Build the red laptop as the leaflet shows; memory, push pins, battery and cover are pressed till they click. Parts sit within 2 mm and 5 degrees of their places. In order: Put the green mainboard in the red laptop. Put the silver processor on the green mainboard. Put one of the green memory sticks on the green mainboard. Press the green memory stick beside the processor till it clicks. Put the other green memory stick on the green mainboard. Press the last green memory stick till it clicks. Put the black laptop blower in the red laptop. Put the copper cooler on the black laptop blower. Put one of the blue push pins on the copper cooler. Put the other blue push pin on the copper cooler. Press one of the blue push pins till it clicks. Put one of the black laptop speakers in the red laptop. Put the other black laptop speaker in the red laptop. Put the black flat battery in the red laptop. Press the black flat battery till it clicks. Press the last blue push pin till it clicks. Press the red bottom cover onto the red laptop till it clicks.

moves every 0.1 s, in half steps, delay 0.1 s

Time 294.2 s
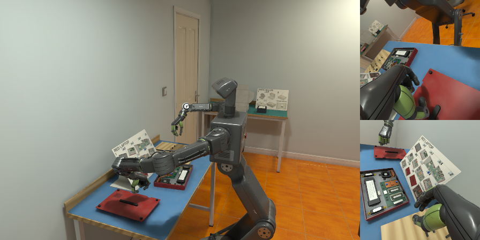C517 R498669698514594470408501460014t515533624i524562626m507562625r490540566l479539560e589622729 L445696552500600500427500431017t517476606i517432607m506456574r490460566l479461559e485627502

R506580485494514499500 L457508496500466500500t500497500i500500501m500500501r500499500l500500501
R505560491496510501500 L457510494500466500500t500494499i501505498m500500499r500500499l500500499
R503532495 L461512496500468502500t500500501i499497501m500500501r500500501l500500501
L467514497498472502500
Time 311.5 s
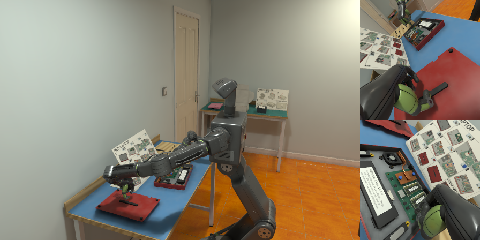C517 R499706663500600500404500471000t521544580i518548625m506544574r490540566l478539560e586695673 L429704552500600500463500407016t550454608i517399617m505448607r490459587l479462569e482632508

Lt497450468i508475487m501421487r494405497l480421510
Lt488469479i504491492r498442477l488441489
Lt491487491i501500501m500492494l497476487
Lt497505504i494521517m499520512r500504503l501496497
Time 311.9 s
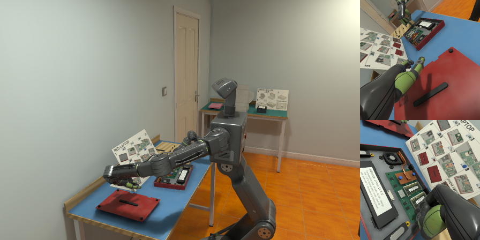C517 R499706663500600500404500471000t521544580i518548625m506544574r490540566l478539560e586695673 L429704552500600500463500407026t560398574i526360601m505353608r482358601l460384591e482632508

Lt494522513i491554528m499568515r502549521l502517510
Lt484537514i492581521m501596483r506591502l511559509
Lt471545504i497566508m503578455r507590464l517576480
Lt471537496m502537454r505554451l514558461
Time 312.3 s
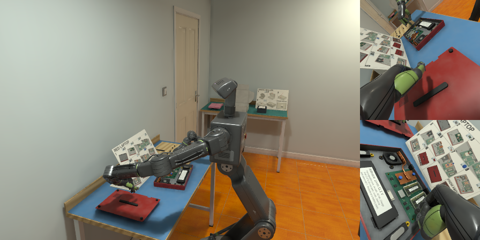C517 R499706663500600500404500471000t521544580i518548625m506544574r490540566l478539560e586695673 L429704552500600500463500407000t548423587i516424629m504437612r487428615l467421604e482632508

Lt479525494i501513498r502516466l509522462
Lt490512498i500505499m500501492l503502482
Lt496505498i500505499r500500494l501500494
L510496513500498500500t498502498i500505499r500499495
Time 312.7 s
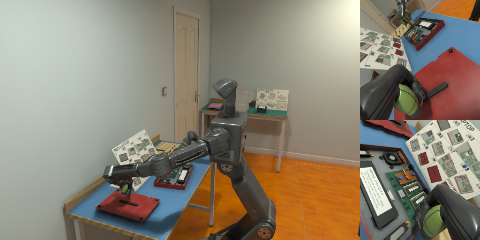C517 R499706663500600500404500471000t521544580i518548625m506544574r490540566l478539560e586695673 L429704552500600500463500407000t523454582i517448626m506456575r490461571l477461561e482632508

L521492531500496500500e503488491
L534488552500494500500t499501499
L545486568498490500500
L553486583498488500500
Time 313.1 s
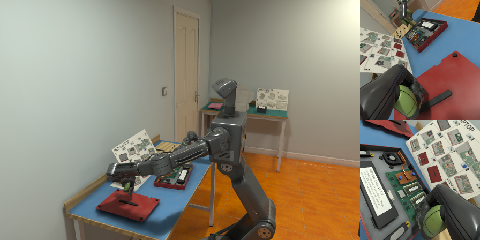C517 R498706663500600500404500471000t521544580i518548625m506544574r490540566l478539560e586695673 L433702560500600500466500406000t521456580i517452625m506456574r490459566l478462560e483630505

L558484592500488500500e501486496
L561484596500486500500e495484505
L561482596500486500500e492488511
L561484598500486500500e485486522
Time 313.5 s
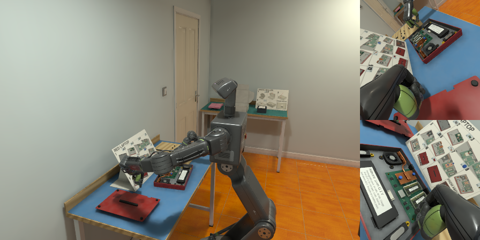C517 R499706663500600500404500471000t521544580i518548625m506544574r490540566l478539560e586695673 L444700577500600499474499403000t521456580i517452625m506456574r490459566l478462560e483627505

L557486599500486500500e477484538
L552488601500486500500e475484546
L546490604500486500500e471488561
L544494607500486500500e469482573
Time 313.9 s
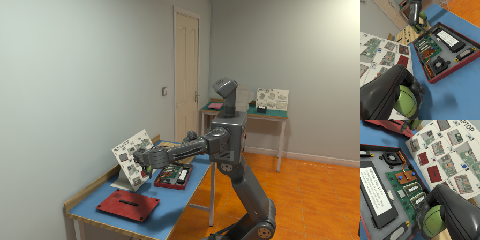C517 R499706663500600500404500471000t521544580i518548625m506544574r490540566l478539560e586694673 L457697601500600499485499401000t521456580i517452625m506456574r490459566l478462560e477624516

L542494607500484502500
L542496607500484502500
L540492607502484500500
L537500598502486500500e486488593
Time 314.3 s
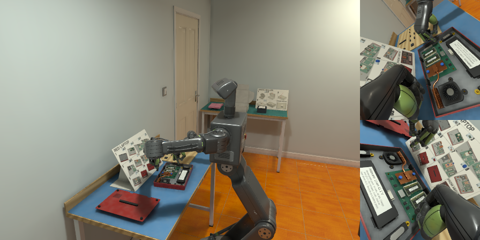C517 R499706664500600500404500471000t521544580i518548625m506544574r490540566l478539560e586695673 L466697624500600499496499400000t521456580i517452625m506456574r490459566l478462560e471620535

L533506582500488500500e492492584
L522518555500492500500e499506561
L512532525e501520530
L505530503e501518508
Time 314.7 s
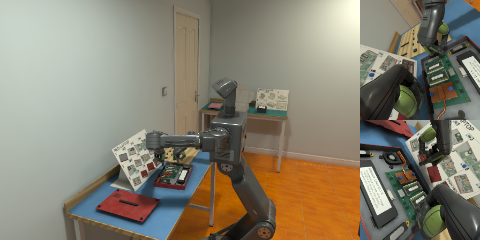C517 R499706664500600499404500471000t521544580i518548625m506544574r490540566l478539560e586694673 L471700640500600499502499400000t521456580i517452625m506456574r490459566l478462560e471620548

Re496502503
hold
hold
L500494500
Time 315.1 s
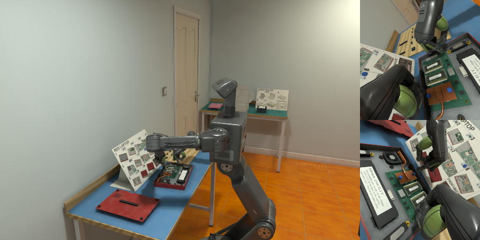C517 R499706663500600500404500471000t521544580i518548625m506544574r490540566l478539560e586695673 L471703640500600500503500400000t521456580i517452625m506456574r490459566l478462560e471622548

hold
hold
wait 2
L501498496
hold
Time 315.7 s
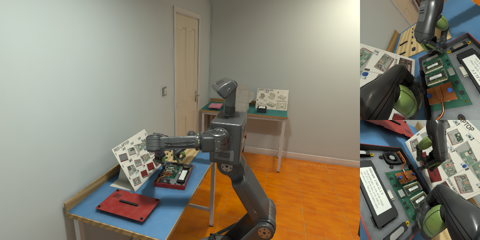C517 R499706664500600500404500471000t521544580i518548625m506544574r490540566l478539560e586695673 L471703640500600500503500400000t521456580i517452625m506456574r490459566l478462560e471622548

hold
hold
R500512498 L502506498500498500500
R500526498 L500512498
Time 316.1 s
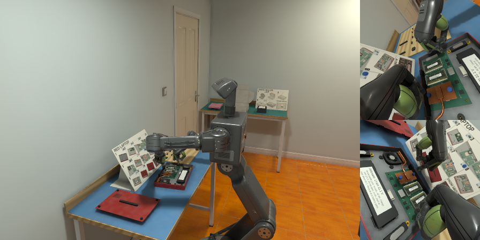C517 R499706664500600500404500471000t521544580i518548625m506544574r490540566l478539560e587695673 L471703639500600500503500400000t521456580i517452625m506456574r490459566l478462560e471622548

R502530498 L499516496
R502524498 L499518496502498502500e501504504
R502518498 L499518496e501506504
R502514500 L500512498
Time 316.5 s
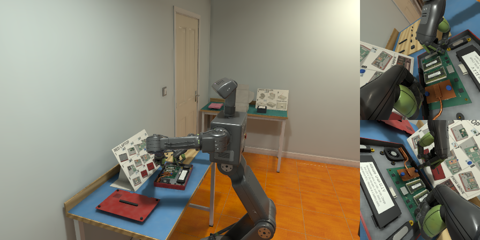C517 R498713663500600499404500471000t521544580i518548625m506544574r490540566l478539560e589695671 L471707639500600500504500400000t521456580i517452625m506456574r490459566l478462560e471624548

R502512500 L502510498
R504514501i499501500 L502508500
R506520501 L502508500
R508522501i499503501 L500506500
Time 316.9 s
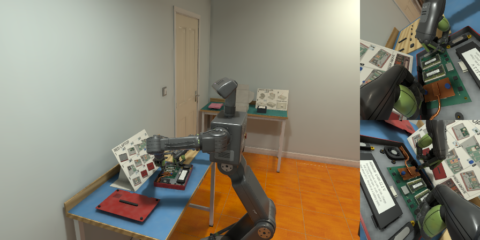C517 R498714663499600499404498471000t521544580i518545624m506544574r490540566l478539560e590695671 L470709639500600501504501400000t521456580i517452625m506456574r490459566l478462560e471626549

R510524502
hold
hold
Ri499506502 L502508498
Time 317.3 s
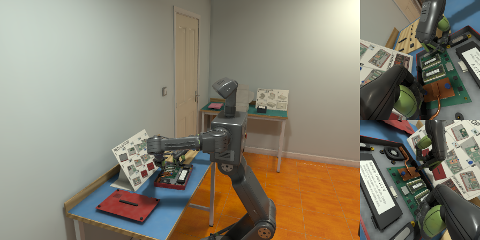C517 R498714663498600499404498471000t521544580i518545623m506544574r490540566l478539560e590695671 L470709639500600501504501400000t521456580i517453624m506456574r490459566l478462560e471626549

R509524503 L502512498
Ri499507502 L501516496
L501520494
Ri498507502 L501522492
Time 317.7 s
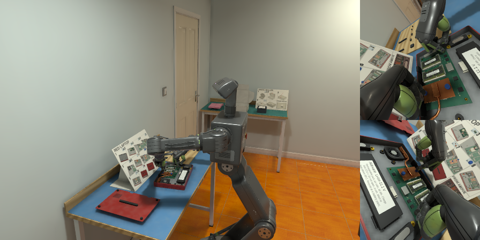C517 R498714663498600499404498471000t521544580i518545624m506544574r490540566l478539560e590695671 L471710639500600502504502400000t521456580i518455624m506456574r490459566l478462560e471626549

L501524492
L500526490i499496501
Ri498507502
Ri498508502 Li499495502
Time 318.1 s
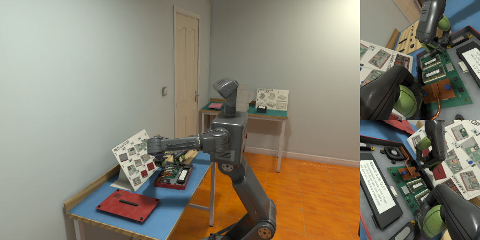C517 R498714663498600499404498471000t521544580i518546624m506544574r490540566l478539560e590695671 L471710639499600503504503400000t521456580i518455623m506456574r490459566l478462560e471627549

Li499494502
hold
Ri498509503
L501524492i499493502
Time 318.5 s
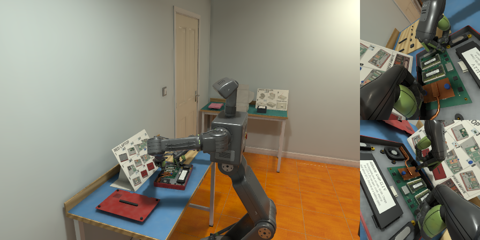C517 R498714663498600499404498471000t521544580i518546624m506544574r490540566l478539560e590695671 L471710639500600502504502400000t521457580i518455623m506456574r490459566l478462560e471627549

L501522494i499492502
Ri498510503 L499514494i499491502
L499502496
R504514501 L502488500i499493502
R504502501i498511503 L503474504i499493502
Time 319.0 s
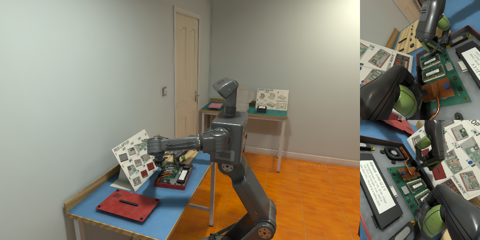C517 R498714663498600499404498471000t521544580i517546624m506544574r490540566l478539560e590695671 L471709638500600501504501400000t521456580i517452624m506456574r490459566l478462560e471626548

R502488502 L503462506498502500500i499498501
R500472500 L505464503i499500500
R502462500i500499500 L504476499500502500500i500502499
R504462499i501495499
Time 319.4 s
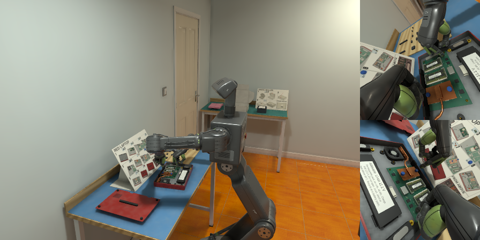C517 R498710664500600499404500471000t521544580i516555626m506544574r490540566l478539560e587695672 L471703640500600500503500400000t521456580i517450625m506456574r490459566l478462560e471622548

R504476499i501494498
Li500501500
Li500500501
hold
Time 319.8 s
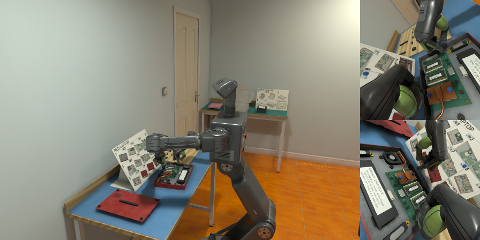C517 R499706664500600500404500471000t521544580i518546624m506544574r490540566l478539560e586695672 L471703639500600500503500400000t521456580i517452624m506456574r490459566l478462560e471622548

R502498498i500502501
hold
R501498496
R501498496
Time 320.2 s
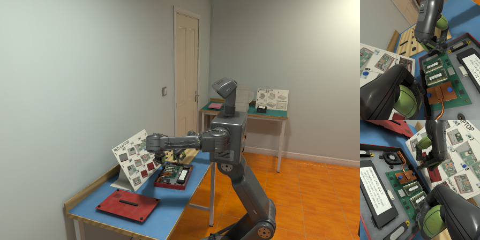C517 R499706663500600500404500471000t521544580i518548625m506544574r490540566l478539560e586695672 L471703639500600500503500400000t521456580i517453624m506456574r490459566l478462560e471622548

hold
hold
R500512500 L499506496512500498500e500508488
R500524500 L499512494523498494500
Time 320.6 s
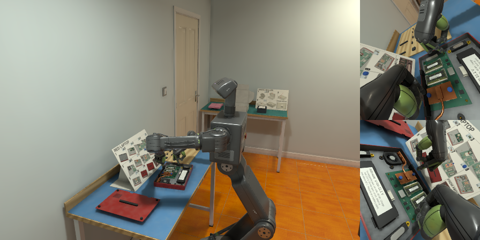C517 R498707663500600500404500471000t521544580i518548625m506544574r490540566l478539560e587695672 L471703640501600503503503400000t521456580i517453624m506456574r490459566l478462560e471622547

R502528498 L499516490527498492500
R502526498 L499514492529500494500
R502520500 L499514492525500494500
R502514500 L499512494519500495500
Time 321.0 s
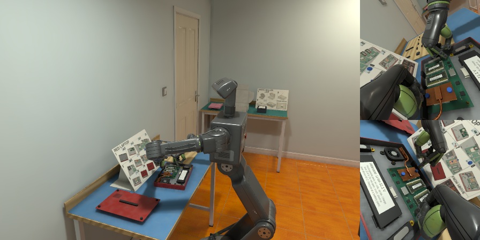C517 R498713663500600500404500471000t521544580i518548625m506544574r490540566l478539560e589695671 L470707639506597523504522403000t521456580i517453624m506456574r490459566l478462560e472631538

R502512502
R504514501 L502500500504498499500
R508518501
R508524501i499502501
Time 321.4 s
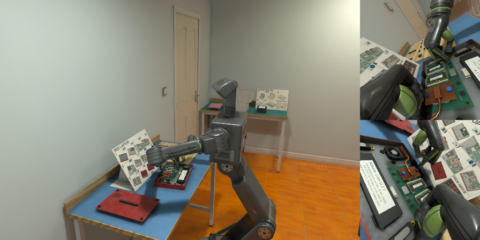C517 R498714663499600499404499471000t521544580i518546624m506544574r490540566l478539560e590695670 L470707638506596527506527404000t521456580i517453624m506456574r490459566l478462560e473634536

R510528502i499503501
R512532502
Ri499505502
Ri499506502
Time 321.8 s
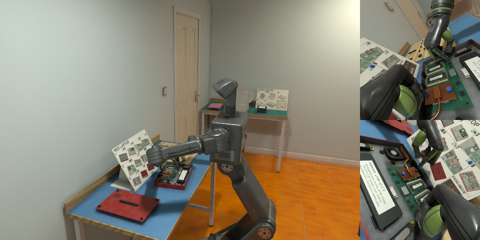C517 R498714663497600499404497471000t521544580i518545623m506544574r490540566l478539560e590695670 L470707638506596528506527404000t521456580i517453624m506456574r490459566l478462560e473634536

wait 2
Ri498507502
hold
L499500504
hold
R510532502i498508502
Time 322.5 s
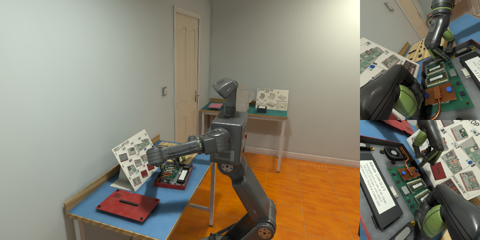C517 R498714663497600499404497471000t521544580i518545624m506544574r490540566l478539560e590695670 L470707639506596527506527404000t521456580i517453624m506456574r490459566l478462560e473634536

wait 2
Ri498511503 L498502500
Ri498512503 L498506500
L498510500
Ri498510503 L500508500
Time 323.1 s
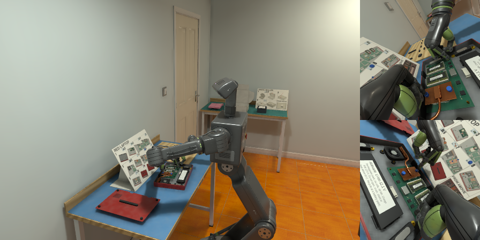C517 R498714663497600499404497471000t521544580i518545624m506544574r490540566l478539560e590695670 L470708638506596527506527404000t521456580i517453624m506456574r490459566l478462560e473635536

L500508500
Ri498510503 L498506502
Ri498511503 L498504502
hold
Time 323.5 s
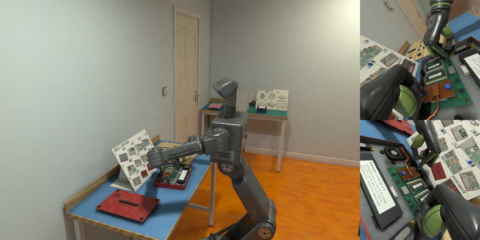C517 R498714663497600499404497471000t521544580i518546624m506544574r490540566l478539560e590695670 L470710638506596528506527404000t521456580i518454624m506456574r490459566l478462560e473637536

Ri498512503
Li499498501
L500504500i499497501
Ri498512503 L500510500
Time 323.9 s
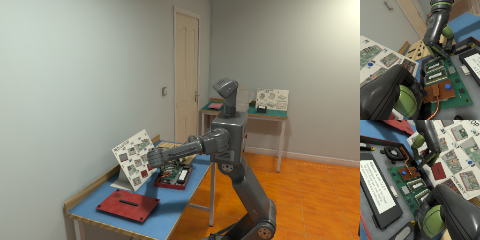C517 R498714663497600499404497471000t521544580i518546624m506544574r490540566l478539560e591695670 L470710638506596528506527404000t521456580i517453624m506456574r490459566l478462560e473637536

Ri497513503 L502516498
L501524496
Ri497513503 L501530496
Ri497514503 L501534494
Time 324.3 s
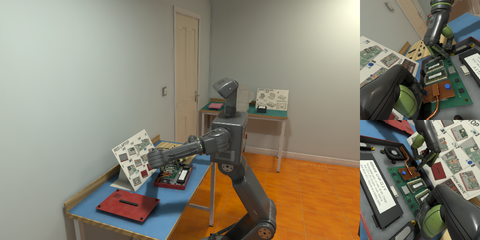C517 R499714663497600499404497471000t521544580i517547624m506544574r490540566l478539560e591695670 L470710638506596529506529404000t521456580i517452624m506456574r490459566l478462560e474639535

Ri498513503 L503538493
L503540493i500498501
Ri497513503
L501538496
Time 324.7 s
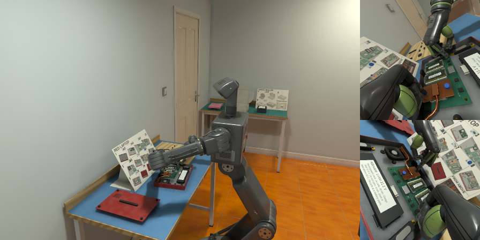C517 R499714663497600499404497471000t521544580i517547624m506544574r490540566l478539560e591695670 L470710638505595530506530405000t521456580i517452625m506456574r490459566l478462560e474640535

Ri497515503 Li499498501
hold
hold
Ri497515503
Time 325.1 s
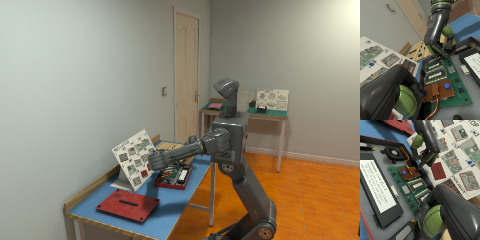C517 R499714663497600499404497471000t521544580i517548624m506544574r490540566l478539560e591695670 L470710638506595530506530405000t521456580i517452625m506456574r490459566l478462560e474640535

Li500499500
Ri497516503 L502538498
Li499500500
L499540496i499500500
L499540492494502499500i499498501
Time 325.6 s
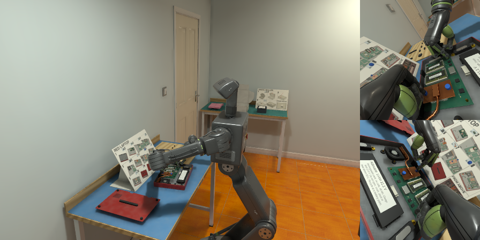C517 R499714663497600499404497471000t521544580i517548624m506544574r490540566l478539560e591695670 L470710638506595530506530405000t521456580i517453624m506456574r490459566l478462560e474640535

L499538490i499498501
L500538488
L502538490i499498501
L503538491
